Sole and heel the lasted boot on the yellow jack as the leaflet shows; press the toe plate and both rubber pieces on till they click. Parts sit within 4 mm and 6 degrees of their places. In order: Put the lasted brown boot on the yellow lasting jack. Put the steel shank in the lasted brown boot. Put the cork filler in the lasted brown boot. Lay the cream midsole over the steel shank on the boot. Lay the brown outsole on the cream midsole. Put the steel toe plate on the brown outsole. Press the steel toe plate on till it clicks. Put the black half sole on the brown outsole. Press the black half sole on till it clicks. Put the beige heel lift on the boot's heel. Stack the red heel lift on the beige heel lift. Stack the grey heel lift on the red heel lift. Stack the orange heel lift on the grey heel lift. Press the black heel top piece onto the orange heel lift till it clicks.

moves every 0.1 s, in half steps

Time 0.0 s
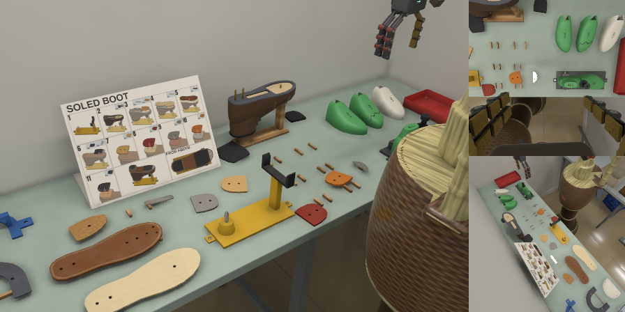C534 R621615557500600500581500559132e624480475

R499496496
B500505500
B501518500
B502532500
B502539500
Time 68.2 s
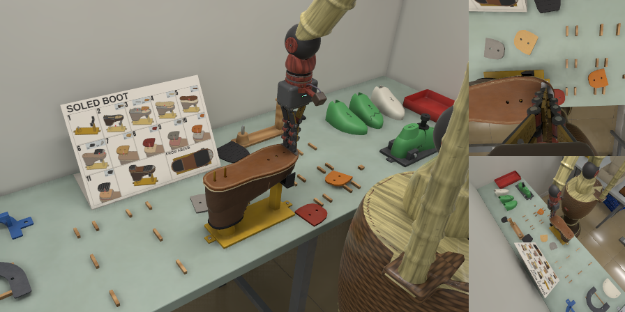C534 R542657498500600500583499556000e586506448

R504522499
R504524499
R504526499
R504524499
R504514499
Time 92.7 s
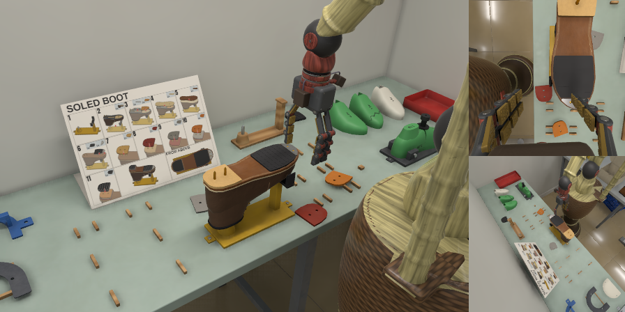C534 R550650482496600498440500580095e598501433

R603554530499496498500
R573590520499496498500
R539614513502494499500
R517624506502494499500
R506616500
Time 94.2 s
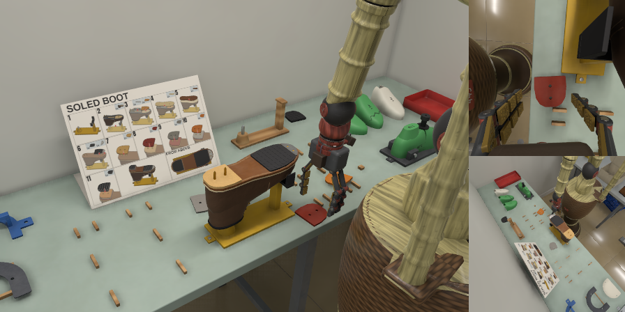C534 R563695486496600497436500577095e583525463

hold
R500498500
hold
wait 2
R495520504
R490542508
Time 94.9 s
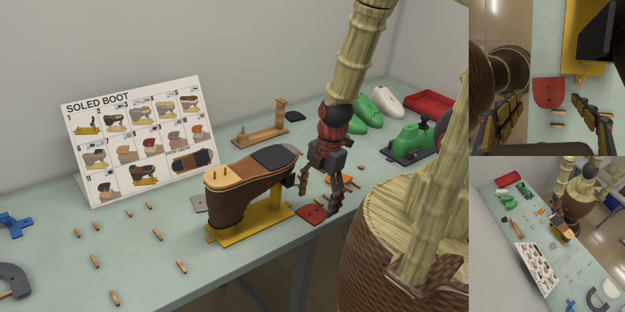C534 R562698486496600496436500577095e582527464

R491548505
R496536501
R501518497
R504502499
hold
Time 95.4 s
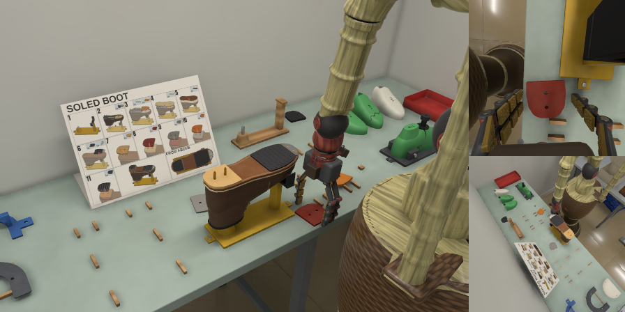C534 R561705487496600497436500577095e579534468

R502496499500498500475
R502498499
R502498499500500500500
hold
hold
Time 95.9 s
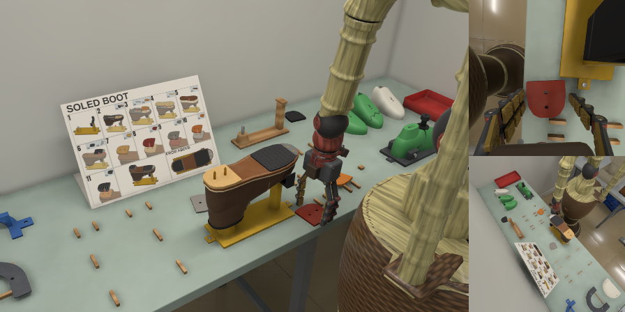C534 R561705487496600497435500576083e579534468

hold
hold
hold
hold
hold
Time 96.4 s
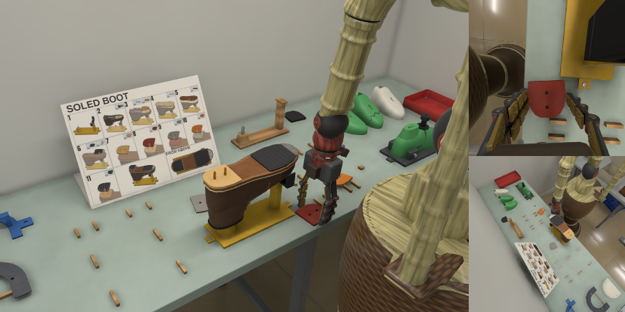C534 R561704487496600496436500576074e579534468

R503500501500500500495
hold
hold
hold
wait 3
R502476499
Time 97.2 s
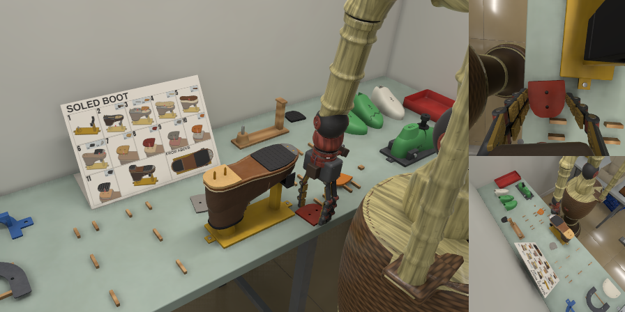C534 R561704487496600496435500576073e579534468

R502450499500504500500
R503422501500518500500
R504406499499536498500
R502394499499556496500
R502392499496568495500
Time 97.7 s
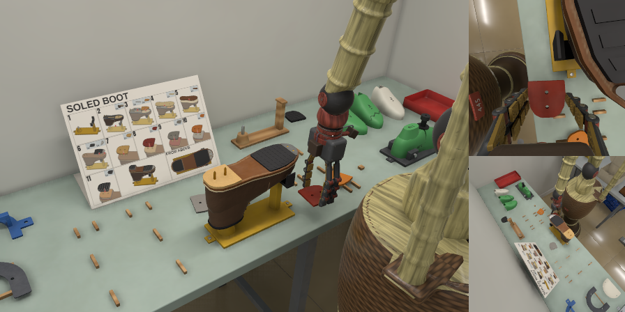C534 R561684487496600498456500590073e585517458

R502398499496574495500
R502406499499576496500
R502412499499576496500
R499416498499576496500
R488422496499576496500
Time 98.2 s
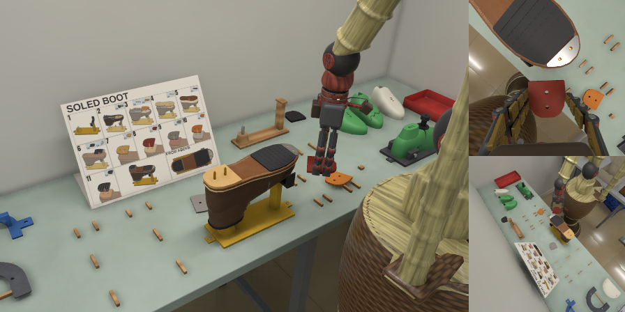C534 R561660487498600499523501597073e596503441

R475430490499576496500
R460442485499576496500
R449456483499576498500
R439472480499574498500
R436484477500574500500
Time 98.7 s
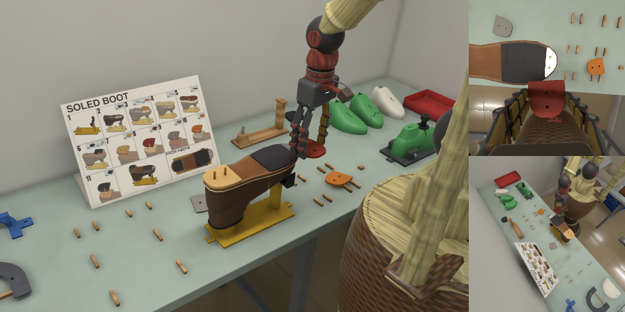C534 R549647483501600500580499560073e598499433

R433492475500576500500
R433496474501576502500
R431496474501574502500
R431498474501574502500
R426498474503576501500
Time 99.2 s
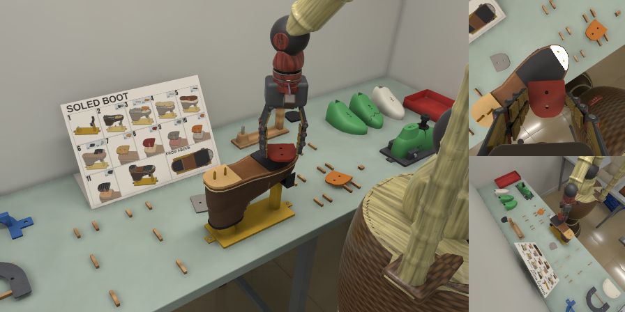C534 R531646476502600501600498495073e589501435

R424498473503576501500
R419496470503576501500
R414496468503574503500
R409496467503570503500
R414498468503562503500
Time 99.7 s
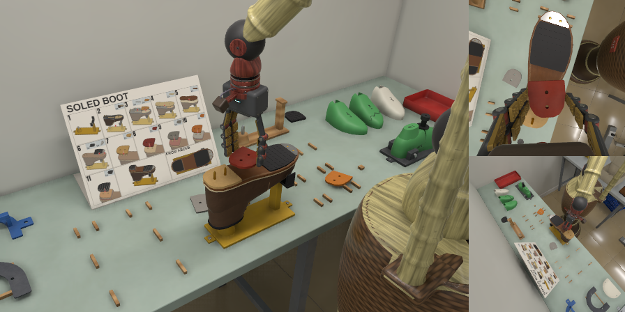C534 R508646469504600503574499433073e575504436

R428502473501546502500
R450506480501528502500
R475504490499514503500
hold
hold
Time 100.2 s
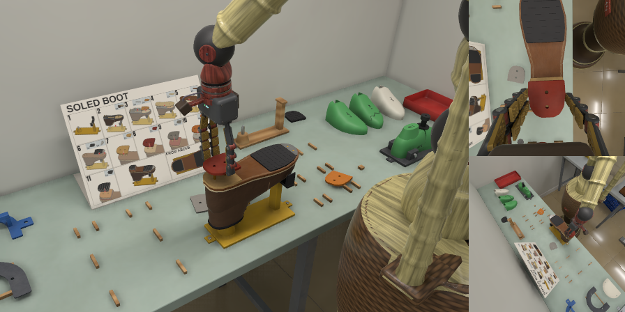C534 R496648464505600502555499417073e567508436

hold
R502496499
hold
R500498500
R502500499503498501500
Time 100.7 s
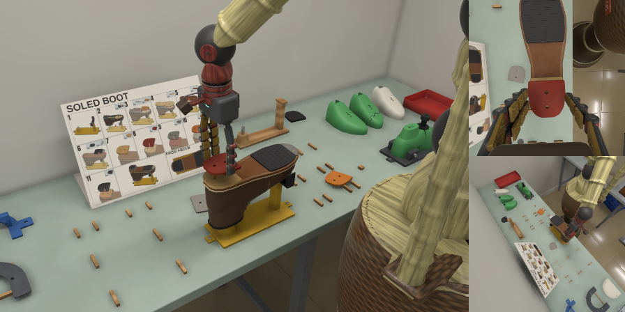C534 R495648464504600502555499417073e566508436

R502506499
R504514499
R504520499
R504520499
R502518499
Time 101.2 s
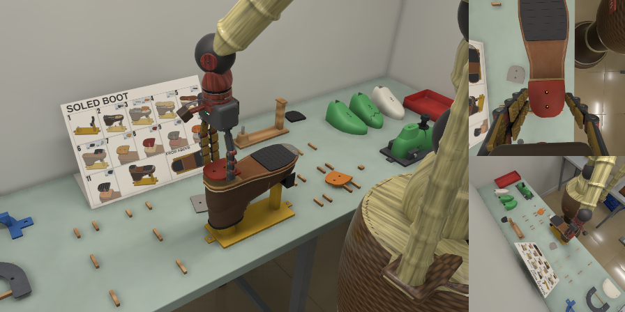C534 R496652464504600503556500417073e564509437

R502518499
R502514499
R502506499
R502500499
hold
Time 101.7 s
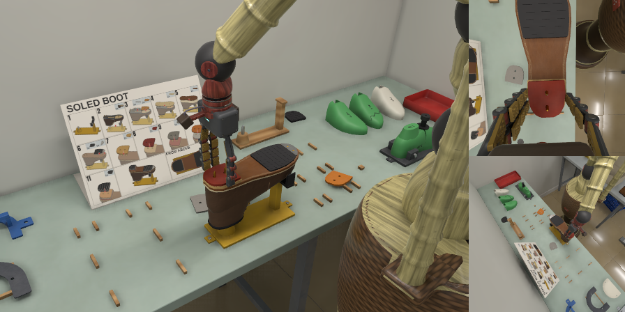C534 R496656464504600503556500417073e562511438

hold
R502498499500500500514
hold
hold
hold
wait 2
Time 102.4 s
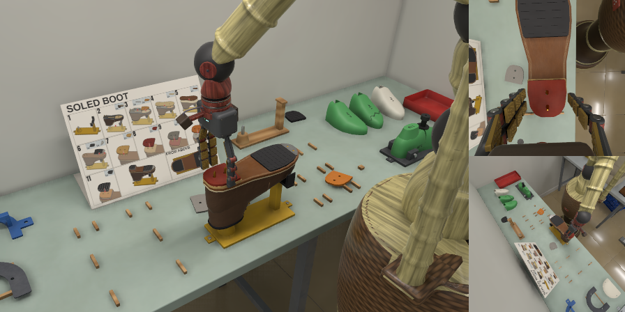C534 R495656464504600503556500417086e562511438

hold
hold
R504484500
R503464501
R494452519
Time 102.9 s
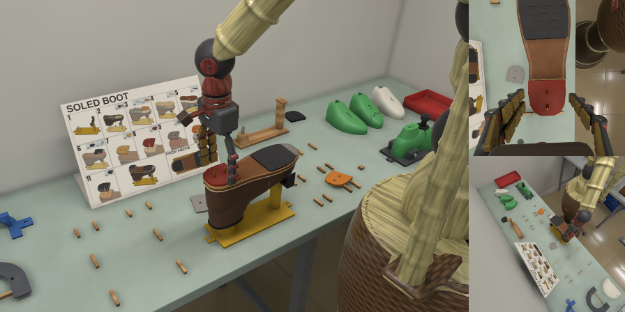C534 R495653464504600503556500417087e564510437

R483458547500504500500
R469476578498508501506
R456490601499510503500
R452514607499512503500
R457544599501514502500
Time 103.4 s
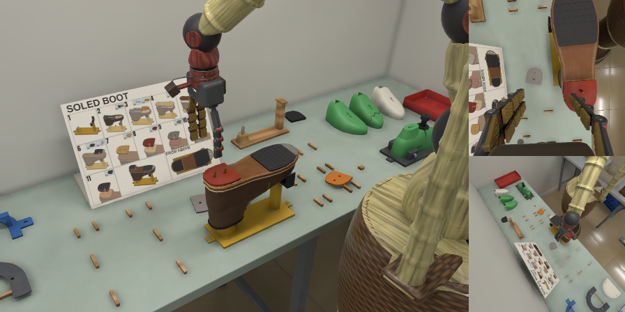C534 R486649485503600501550500414088e558514447

R472576574501516504500
R485602542502518506500
R497618514502516506500
R503620501501514504500
R501610497500512504500
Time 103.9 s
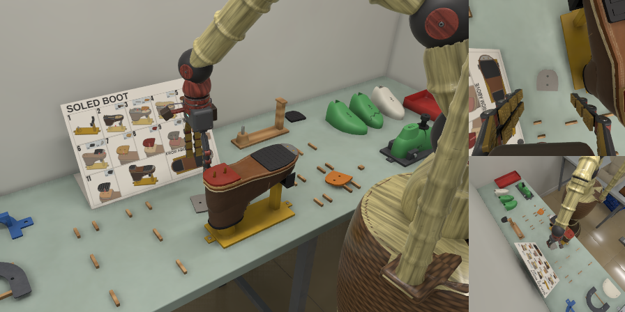C534 R481675496502600500537500407093e544530459

R503596497500510504500
R504574499
R505548496
R503526497
R501510497
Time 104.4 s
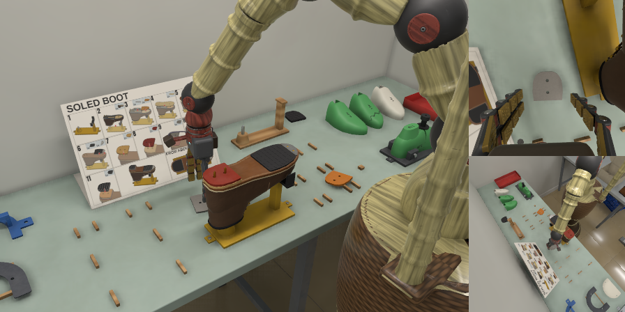C534 R481694496500600500533500406093e538541463

hold
hold
hold
hold
R504498499500502500500
R504496499
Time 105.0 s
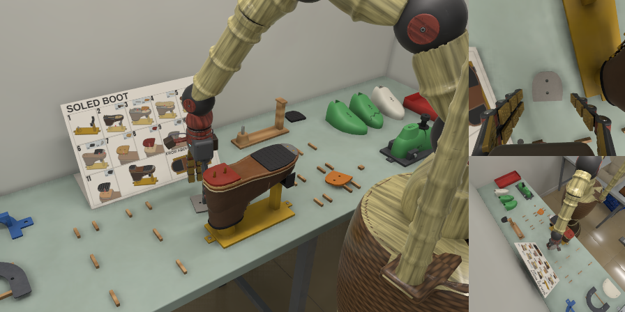C534 R482694496500600500532500405093e538541463

hold
hold
hold
R504520499
R506542498
R506550498
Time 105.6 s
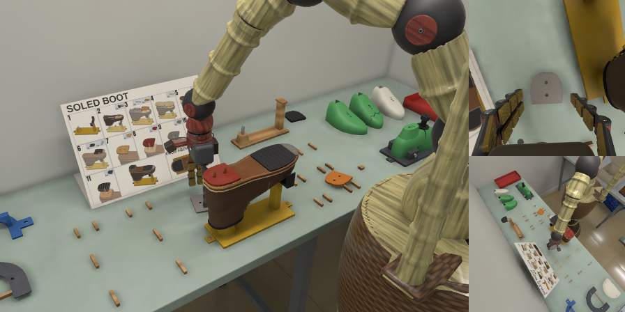C534 R482699496500600500532500405093e536545464

R503538501
R502518499
R504502499
hold
R504496499500500500475
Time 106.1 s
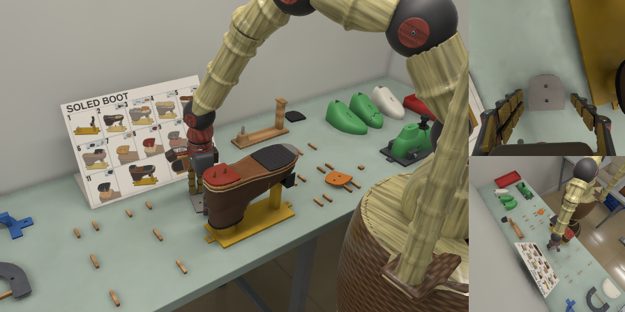C534 R482704496500600500532500405093e534548465

hold
hold
hold
hold
hold
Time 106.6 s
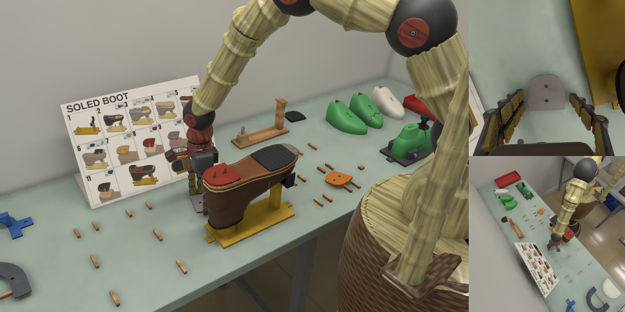C534 R482705496500600500532500405085e534548465

hold
hold
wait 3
R503498501500500500496
hold
hold
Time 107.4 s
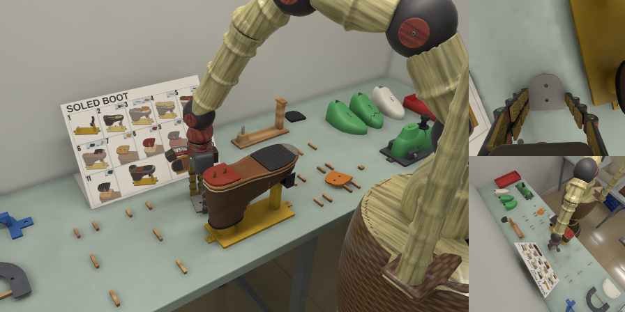C534 R482704496500600500532500405071e534548465

hold
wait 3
R502474499
R504448499500496500500
R503426497501474502500
R507420491500450500500
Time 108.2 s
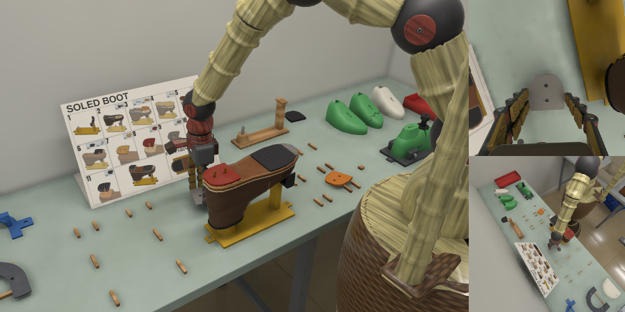C534 R482696496500600500539501408071e537542463

R507422491499436498500
R507432491499428498500
R507440491499426498500
R507444491499426498500
R507446491499424498500
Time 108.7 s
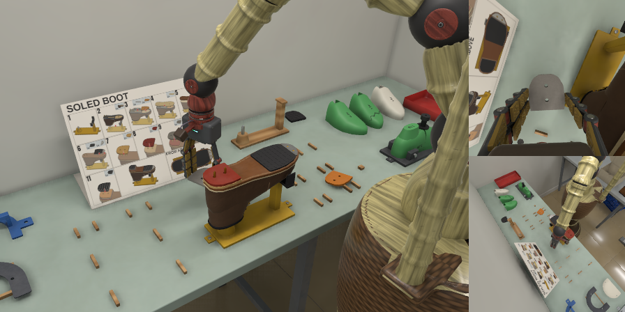C534 R483679493500600501587500450071e544530458

R507450491498424501500
R509452490498426501500
R508452493499426498500
R507452491499424498500
R507454491500424500500
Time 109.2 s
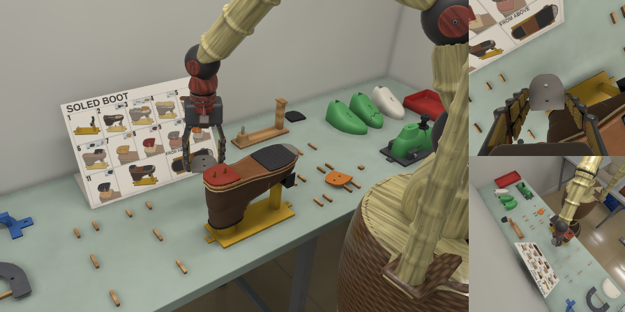C534 R485667491500600500598500518071e550523454

R507454491500426500500
R509454488500426500500
R510454486499424498500
R512456485499424498500
R511456483500426500500
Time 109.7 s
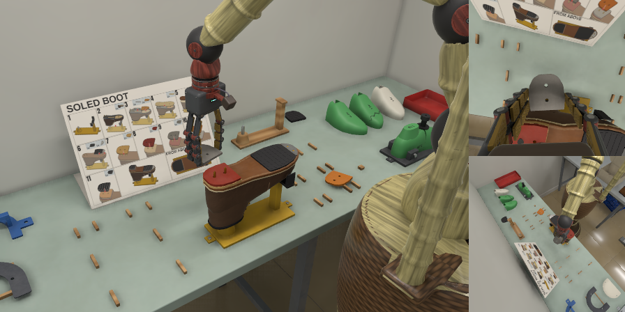C534 R486655488500600500564500577071e556516450

R513458478500426500500
R518462472500424500500
R522468466500424500500
R525476459499426498500
R528482454499426498500
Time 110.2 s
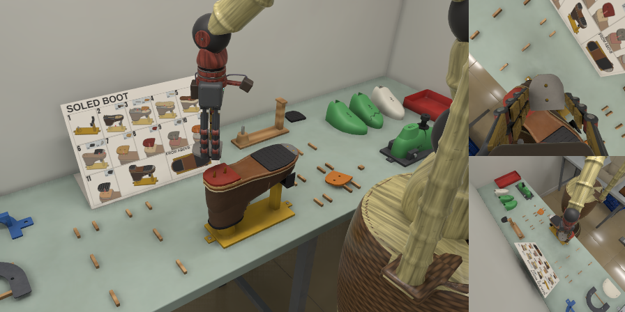C534 R490647480500600500499500600071e564510443

R531490446500424500500
R532496443500428500500
R530500448500444500500
R524500461497464499500
R514502480497482499500
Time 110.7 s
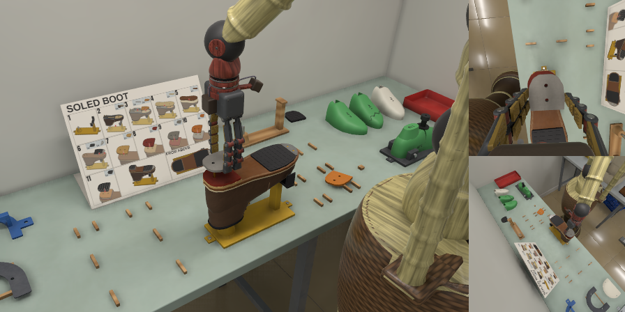C534 R497647466500600501447499585071e570507437

R506502493
hold
hold
hold
hold
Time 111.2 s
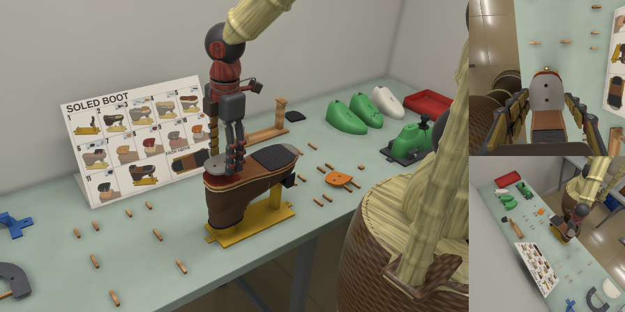C534 R498647466500600500444500583071e570507437

hold
R503500501
R503504501499502503500
R504510500
R504512500
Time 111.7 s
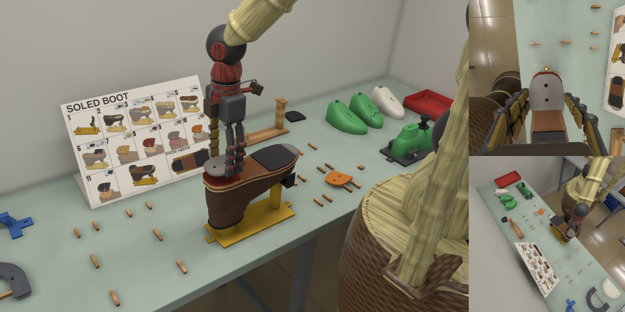C534 R498649466499600499445500584071e569507437

R504514499
R502514499
R502514499
R504512499
R504508500
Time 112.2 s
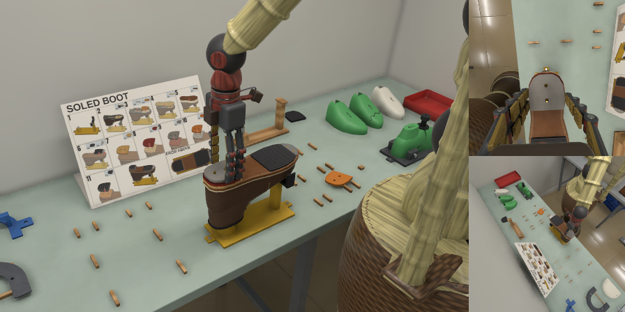C534 R498653466499600500445500584071e567509438

hold
hold
R502498499
hold
hold
R504498499500500500513
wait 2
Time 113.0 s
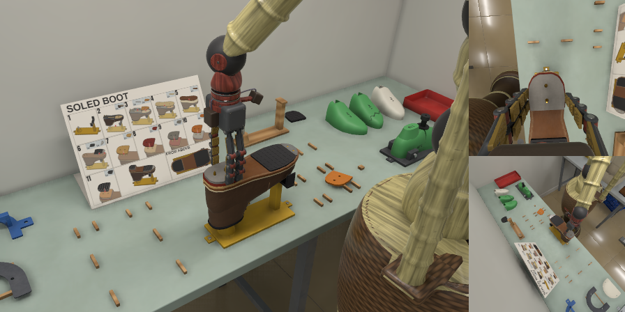C534 R498654466499600500445500584071e566509438

hold
hold
R502496499
hold
hold
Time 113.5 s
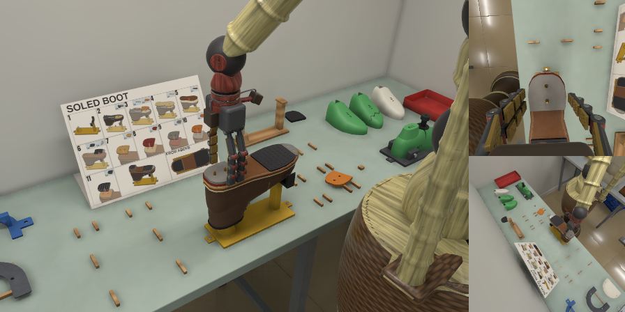C534 R498654466500600499445500584084e566509438

R504484500
R507460502
R524450514500504500500
R554460536499510498500
R583476557497518499505
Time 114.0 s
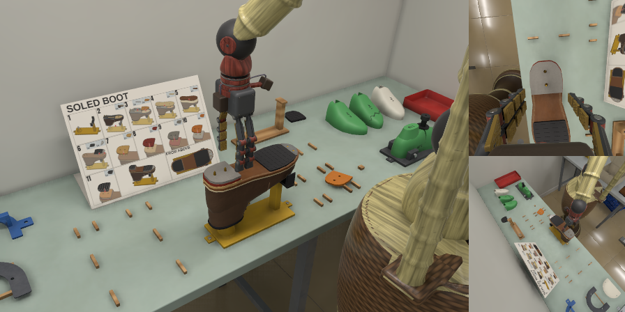C534 R505646471500600499449501586084e573505438

R603488571497528497500
R614494578499536496500
R616498579498540494500
R616498579499544492500
R618498578499548492500
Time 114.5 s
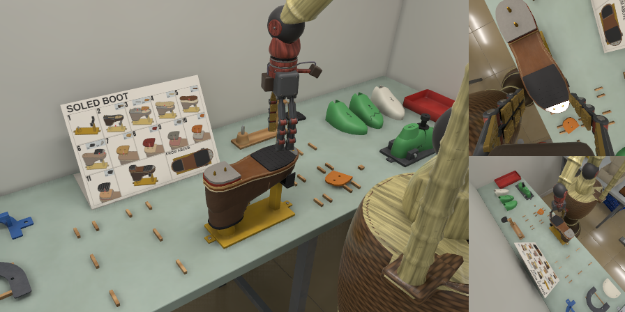C534 R534645491502600495482505598089e586503442

R616502579499550492500
R616510579499550492500
R613530576500552489500
R605552572500552489500
R594576565502550489500
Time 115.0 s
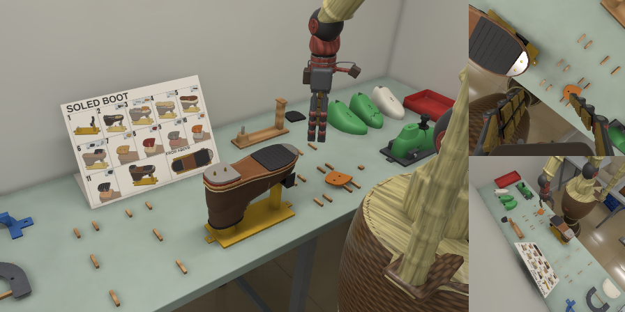C534 R563653511505600491529507596089e592505453

R583594559502548489500
R576604551502544489500
R573606548503540490500
R566600542504534492500
R555592535504526494500
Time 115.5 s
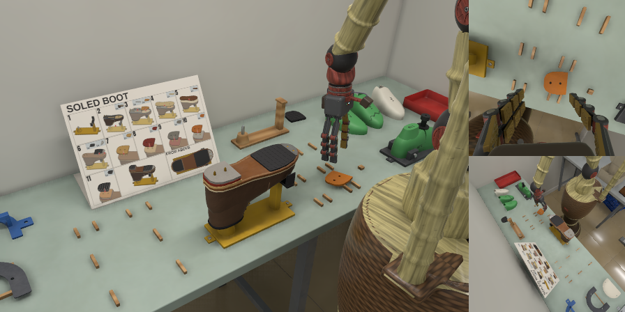C534 R582680524509599488561504579089e592520478

R537580525502518495500
R517566511503510497500
R505544502503504497500
R501518497
R499502498
